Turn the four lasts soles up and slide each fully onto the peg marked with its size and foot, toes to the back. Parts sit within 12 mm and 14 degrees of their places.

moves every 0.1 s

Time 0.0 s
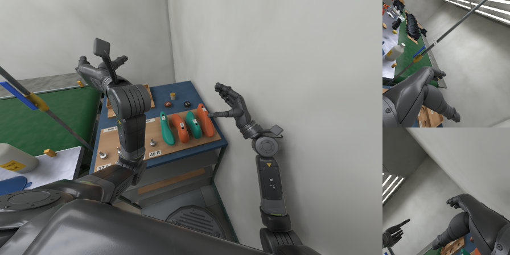C549 R522566342404487525528460587096t515488623i521606624m504606625r487607622l472604602e569627245 L435538355487498599599500513096t515512623i521394624m504394625r487393622l472396602e445614299 E513550

R500499499 L500499499
B500503504
B498509516
B496519532
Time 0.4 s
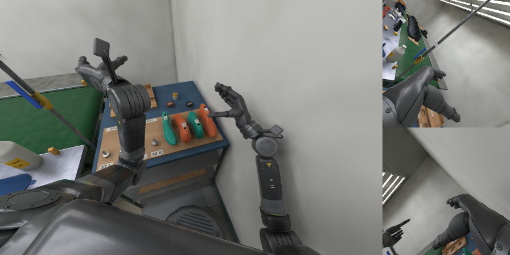C549 R522566342404487525528460587096t515488623i521606624m504606625r487607622l472604602e569627244 L434538355487499599599500513096t515512623i521394624m504394625r487393622l472396602e445614299 E513550

L496500500 B494528547
B492536559
R495499500 B490541567
B490544573
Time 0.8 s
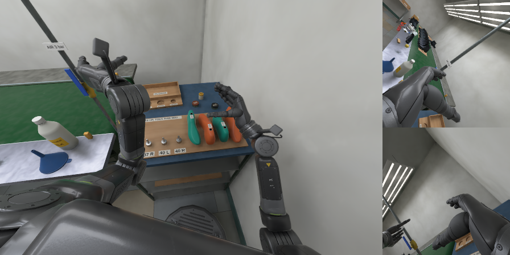C549 R522566342404487525528460587096t515488623i521606624m504606625r487607622l472604602e571627242 L434538355487499599599500513096t515512623i521394624m504394625r487393622l472396602e448614300 E513550

B490544574
B490542571
B490538565
B492533555
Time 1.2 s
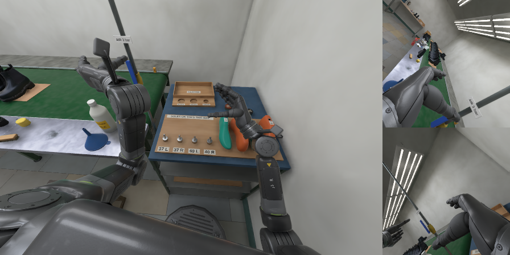C549 R522566342404488525528460587096t515488623i521606624m504606625r487607622l472604602e572627243 L435538355487499599599500513096t515512623i521394624m504394625r487393622l472396602e449614300 E513550

B494526544
B497516527
B499506511
hold
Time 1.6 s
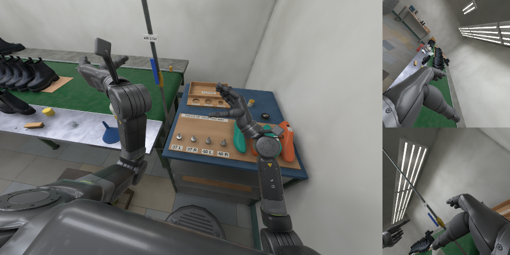C549 R523566341404487525528460587096t515488623i521606624m504606625r487607622l472604602e571627245 L436538355487498599599500513096t515512623i521394624m504394625r487393622l472396602e446613299 E513550

hold
hold
hold
hold
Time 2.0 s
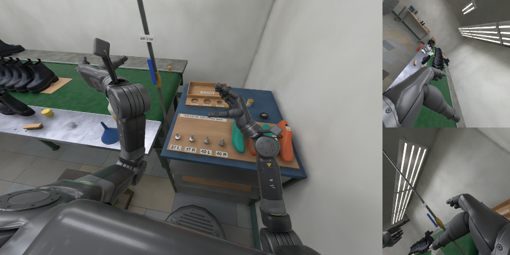C549 R522566342404487525528460587096t515488623i521606624m504606625r487607622l472604602e569627245 L435538355487499599599500513096t515512623i521394624m504394625r487393622l472396602e444614299 E513550

hold
hold
hold
E498500
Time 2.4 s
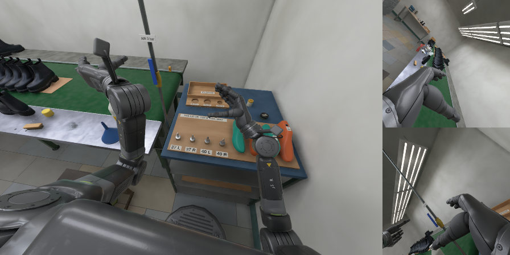C549 R522566342404487525528460587096t515488623i521606624m504606625r487607622l472604602e569627245 L435538355487499599599500513096t515512623i521394624m504394625r487393622l472396602e445614299 E513550

E482500
E456500
E434500
E430500
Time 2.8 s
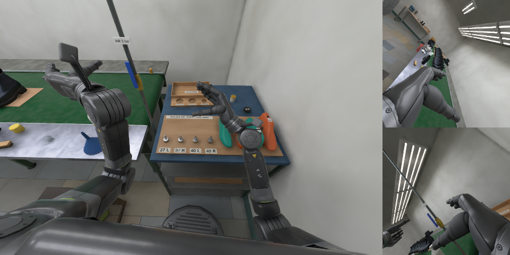C549 R503566344401487508512460591096t515488623i521606624m504606625r487607622l472604602e566627256 L414538341470499595595500530096t515512623i521394624m504394625r487393622l472396602e434614288 E503550

E448500
hold
hold
hold
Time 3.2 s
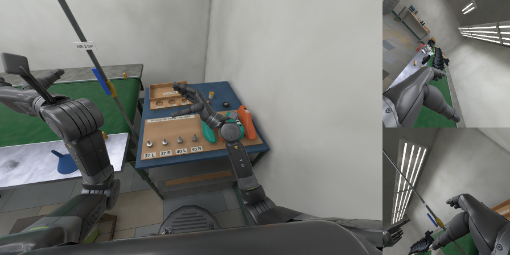C549 R488566343401487494500460592096t515488623i521606624m504606625r487607622l472604602e562627265 L400538328457498590590500543096t515512623i521394624m504394625r487393622l472396602e427614278 E495550

hold
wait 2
R501498500499499501500t500502501i500498501m500498500r500498500l500499501e504499501 Lt500498501i500502501m500502500r500502500l500501501
R502497500497499503500t500507501i500493501m500492500r500492500l500495503e508499502 L501499500t500493501i500507501m500508500r500508500l500505503
R505495500494498506500t500511501i500489501m500488500r500488500l500492504e512498503 L502498501500499501500t500489501i500511501m500512500r500512500l500508504
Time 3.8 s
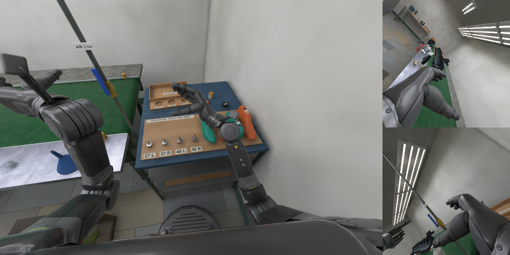C549 R488565343401485493500463593092t515493624i521600626m504601625r488601622l472601604e564626266 L400538328456498590590500544092t515507624i521400626m504399625r487399622l472399604e427614278 E495550

R507493499492497509500t500513500i500487500m500488500r500488500l501492504e515498503 L503498502t500487500i500513500m500512500r500512500l501508504
R510490500489495512500t500512500i500489500m500488500r500488500l501492504e520496505 L504497502501499502500t500496501i500501500m500501500r500505500
R511490501487494513500t500505500i500499500m500497500r500494500l500494503e521495505 L504496503501499502500t500485501i500506501m500504500r500505500l500505502
R512490502486494514500t500510500i500495500m500496500r500493500l500492502e513497502 L505496504500498503500t500497500i500503500m500504500l500501501
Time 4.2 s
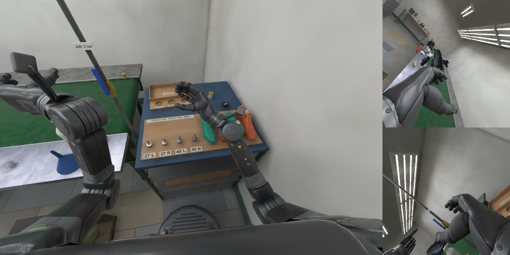C549 R491561343406468490498478598069t515506624i521590626m504590625r488588622l472591609e571625267 L401537329455497589589502545070t515493625i521409626m504407625r488409622l472407608e427613278 E495550

R513491502486495514500t500504500i500498500r500498500l500496501 L506496504500497503500t500490500i500506500m500504500l500502501
R513492503486495514500t500503500i500496500m500495500r500497500l500497500 L507496505500497504500t501481498i500511500m500506500
R513491503486494514500t500504500i500498500m500499500l499501499 L508495505501498504500t500502500i500499500m500501500
R513491503486494515500t501515499i500492500m500497500l499502499 L508495506501498505500t500511499
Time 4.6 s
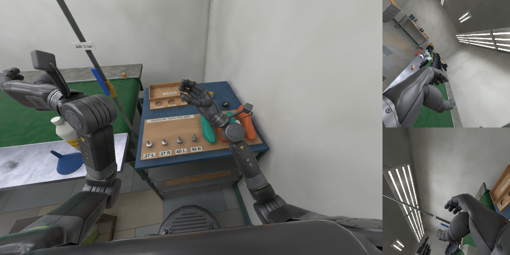C549 R497557344415448492492497600058t515512624i521585626m504586625r488585622l473583611e571625266 L404535331452494587587506548058t515486625i521414626m504412625r488410622l473408608e427613279 E495550

R513492503486494515500t499500500i500500499m500499500l499503498 L510495507501497505500i500494499
R514493504487494515500t500495500i500500499m500498500l499503499e507499499 L510495508500497506500
R515492504488493515500i500502500l499504499e511498501 L512495507500497506500
R515493504488493515500e506499500 L512496507500498507500
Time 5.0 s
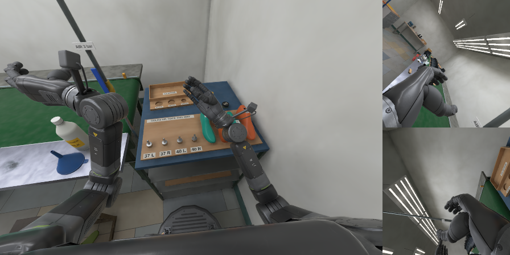C549 R503554346428430496482513598058t515511624i521584625m504584625r488584622l473583611e573625265 L408533334449489585584513552070t515496624i521411625m504411625r488410622l473408608e428612281 E495550

R514493504488493515500e499501497 L513496506500498507500
R514494504488494515500t500499500 L512497506500499507500
R514494505488494515500 L512498506500499506500
R515495506488494515500 L512499506499499506500
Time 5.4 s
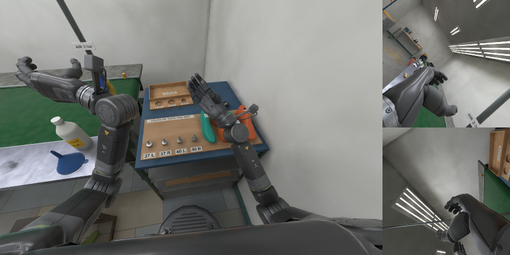C549 R509551349445417504470524592059t515510624i521584625m504584625r488584622l473584611e573625264 L413533337448485584582521554070t515496624i521411625m504411625r488410622l473408608e428612281 E495550

R515496506488493516500 L513499505499499507500
R516497506489493516500 L513499505499500507500
R515497506489493516500 L512500505499500507500
R515497506489494516500 L512501505499500507500e494499499
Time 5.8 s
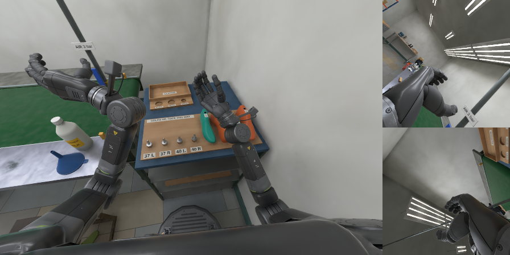C549 R516550352464408513455530584059t515510624i521584625m504584625r488584622l473584611e572626263 L418533340449481584579530554070t515496624i521411625m504411625r488410622l473408608e428612280 E495550

R516497506489494517500 L513501505499500507500
R516498506490494517500 L513501504499500507500
R516498506491493517500 L513501504498501507500
R516499507491493517500 L513502504498501507500
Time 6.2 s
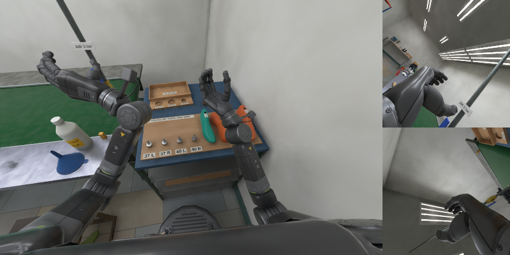C549 R524549355484404524441529575059t515510624i521584625m504584625r488584622l473584611e570627262 L423533342452478585576539553070t515496624i521411625m504411625r488410622l473408608e426612280 E495550

R516501508490494517500 L513503504499501507500
R516502508490494517500 L513503504499501507500
R516502507490494517500 L513503504498501507500
R517503508490494517500 L513503504498501507500
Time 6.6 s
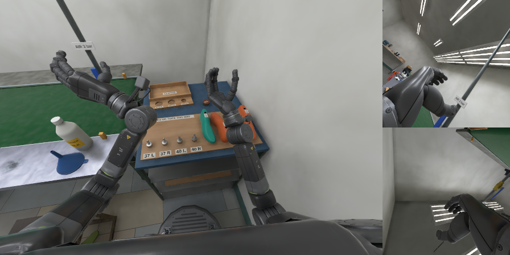C549 R530550358502407536430524567059t515510624i521584625m504584625r488584622l473584611e569627261 L428534343455476586572546551070t515496624i521411625m504411625r488410622l473408608e425613278 E495550

R517504508491495517500 L513504503498502507500
R518504508492497518500 L513504503499502506500
R519505508492498519500 L513504503499502506500
R518506508491498519500 L513505503498502507500
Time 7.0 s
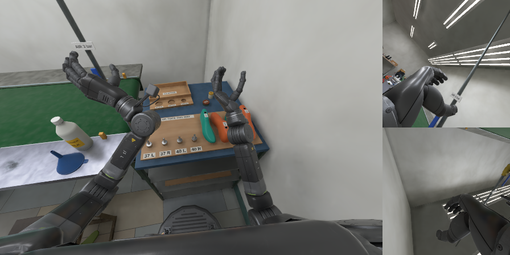C549 R539553363525416549421511560059t515510624i521584625m504584625r488584622l473584611e565628259 L434536345459473587569554548070t515496624i521411625m504411625r488410622l473408608e424613277 E495550

R518507509491498519500 L513505503498502507500
R518508508492498518500 L514506503498502507500e494499498
R518510508492498519500 L513506502498502506500
R516512508492498519500 L513506502498502506500
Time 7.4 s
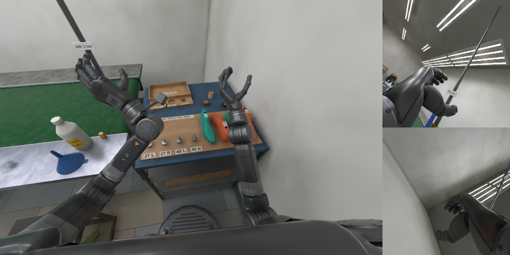C549 R547557367543432559418497557059t515510624i521584625m504584625r488584622l473584611e561628258 L440539346464473589564562545070t515496624i521411625m504411625r488410622l473408608e422613276 E495550

R515513508492498519500 L513506502498502506500
R514514507491498518500 L514506502498502507500
R514514507491497519500 L513507502498502507500
R512515506492497519500 L513507502498503507500
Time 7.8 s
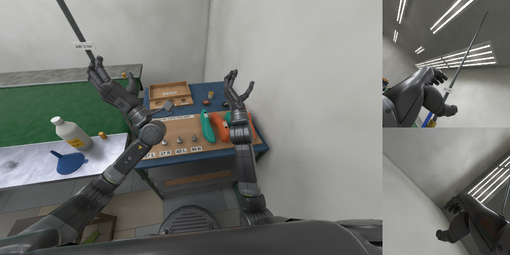C549 R554564371556453568418482555059t515510624i521584625m504584625r488584622l473584611e557629258 L445542348469472591559569541070t515496624i521411625m504411625r488410622l473408608e421614274 E495550

R511516506492498519500 L513507502498503506500
R510518506492498518500 L513508501498503506500
R509518505491498519500 L514509501498503506500
R508519505491498519500e499500500 L514508501498503506500
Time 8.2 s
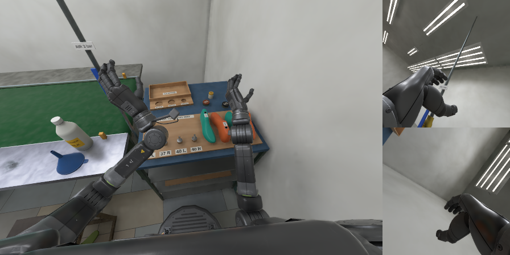C549 R558572373563478574424468556059t515510624i521584625m504584625r488584622l473584611e553629257 L451546348476473593555575537070t515496624i521411625m504411625r488410622l473408608e420614273 E495550

R506519504492498519500e501500500 L514508501498502506500
R505518504493498518500e503500500 L513509500498502507500
R505517503493498519500e501500500 L513509500498503507500
R505516502494499519500e501500501 L513509500498503506500
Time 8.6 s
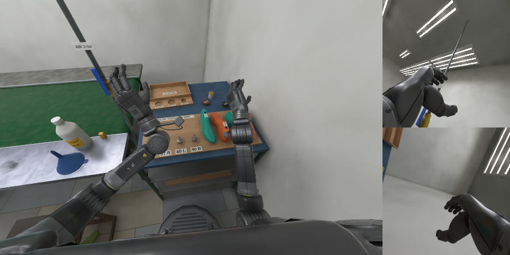C549 R560581375564503577432454558059t515510624i521584625m504584625r488584622l473584611e554629257 L457550349481473595549581533070t515496624i521411625m504411625r488410622l473408608e418615271 E495550

R504514501495499520500e502500501 L513510500498503506500
R504513501496499520500e505500501 L513510500498503506500
R504512501497500521500e507499502 L514510500498503506500
R503512501497500520500e508500502 L514511500498503506500
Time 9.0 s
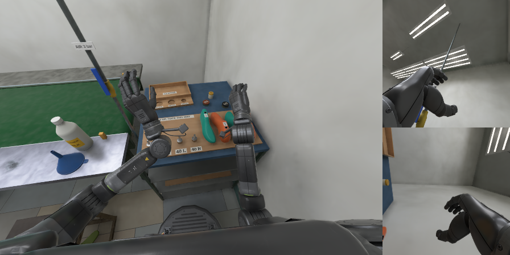C549 R561588376559525577447440560059t515510624i521584625m504584625r488584622l473584611e556629258 L463554349487475596543586528070t515496624i521411625m504411625r488410622l473408608e417615270 E495550

R501512501497500520500e508500502 L513511499498503506500
R501512501497500520500e510499502 L512511499498504506500
R501512501497500521500e511499502 L513511499498504506500
R501511501498500521500e510499502 L513511499498503506500
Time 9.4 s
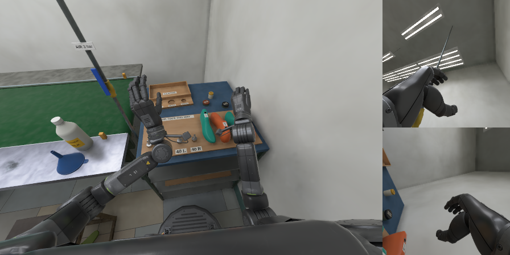C549 R561594376549544575466430563059t515510624i521584625m504584625r488584622l473584611e560628259 L468559349494477597537590524070t515496624i521411625m504411625r488410622l473408608e416615269 E495550

R501509500498501519500e509499502 L512511498498503506500
R500505500499501512500e506499502 L508506498
L503503499
hold
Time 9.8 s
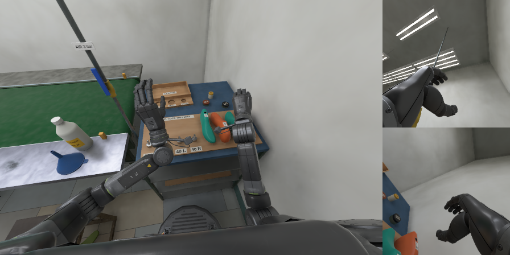C549 R561596376543551574477427564059t515510624i521584625m504584625r488584622l473584611e562628259 L471562349497478597533592522070t515496624i521411625m504411625r488410622l473408608e415615268 E495550

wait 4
R500498499 L500498499
hold
hold
hold
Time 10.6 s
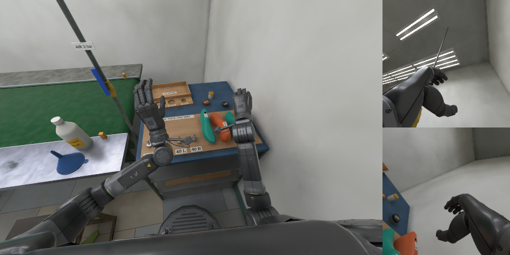C549 R561596376543551574477427564059t515510624i521584625m504584625r488584622l473584611e562628259 L471562348497478597533592522070t515496624i521411625m504411625r488410622l473408608e415615268 E495550

R501503500499502508500e503500501 L504504499499501502500
R502506500499503516500e507499502 L510509498498503505500
R502508500499503521500e510499503 L513513498498503506500
R501508500499503521500e511499503 L513513498498503506500
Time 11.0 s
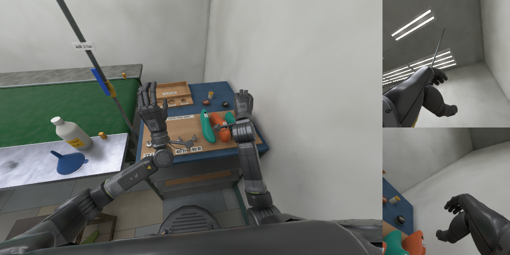C549 R561598376536559573492425565059t515510624i521584625m504584625r488584622l473584611e564628260 L474565348501480598529594519070t515496624i521411625m504411625r488410622l473408608e414615267 E495550

R501508500499503521500e511498503 L513514497498504506500
R500508500499504520500e511498503 L512513497498504506500
R500507500500504520500e512498503 L512514497498504506500
R500507500500505520500e512498503 L512514497498503506500
